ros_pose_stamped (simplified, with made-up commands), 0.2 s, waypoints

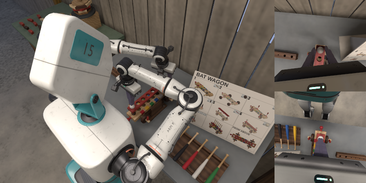R 307 78 214, 0 0 -100, 2 100 0, 0. L 593 75 183, 33 8 -94, 25 -97 0, 41. Base. Camera -34 -402 987, 41 50 -76, 71 -70 -9
right_pose: {position: {x: 0.3071, y: 0.0775, z: 0.2139}, orientation: {x: -0.010, y: -1.000, z: 0.000, w: 0.001}}
right_gripper: {position: 0.0000}
left_pose: {position: {x: 0.5934, y: 0.0748, z: 0.1833}, orientation: {x: -0.977, y: -0.124, z: -0.171, w: 0.021}}
left_gripper: {position: 0.0410}
base: {forward: 0.0000, left: 0.0000, turn_left: 0.000}

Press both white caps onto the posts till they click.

right_pose: {position: {x: 0.3070, y: 0.0776, z: 0.2139}, orientation: {x: -0.010, y: -1.000, z: -0.001, w: 0.001}}
left_pose: {position: {x: 0.5934, y: 0.0747, z: 0.1834}, orientation: {x: -0.977, y: -0.124, z: -0.171, w: 0.021}}
base: {forward: -0.0002, left: 0.0000, turn_left: 0.000}
